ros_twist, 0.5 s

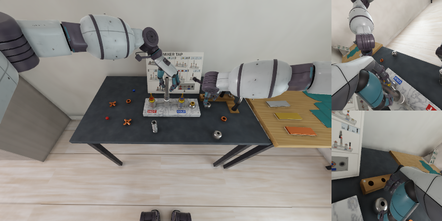R 740 -292 851, 1 -1 -100, 63 -77 2, 60, tips 21 18 153, 34 98 154, 9 99 155. L 722 0 982, 0 2 -100, 34 94 2, 30, tips 21 -33 153, 33 -83 155, 9 -83 154. Base. Head 1 52. Camera 204 2 1407, 62 1 -78, 2 -100 0

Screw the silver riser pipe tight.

right_twist: {linear: {x: 0.000, y: 0.000, z: 0.000}, angular: {x: 0.00, y: 0.00, z: 0.00}}
right_gripper: {position: 0.060}
right_thumb: {thumb_x: 0.000, thumb_y: 0.000, thumb_z: 0.000}
right_index: {index_x: 0.000, index_y: 0.000, index_z: 0.000}
right_middle: {middle_x: 0.000, middle_y: 0.000, middle_z: 0.000}
left_twist: {linear: {x: -0.001, y: -0.002, z: -0.001}, angular: {x: 0.00, y: 0.01, z: 1.24}}
left_gripper: {position: 0.030}
left_thumb: {thumb_x: 0.000, thumb_y: 0.000, thumb_z: 0.000}
left_index: {index_x: 0.000, index_y: 0.000, index_z: 0.000}
left_middle: {middle_x: 0.000, middle_y: 0.000, middle_z: 0.000}
cmd_vel: {linear: {x: 0.000, y: 0.000}, angular: {z: 0.000}}
head: {pan: 0.00, tilt: 0.00}
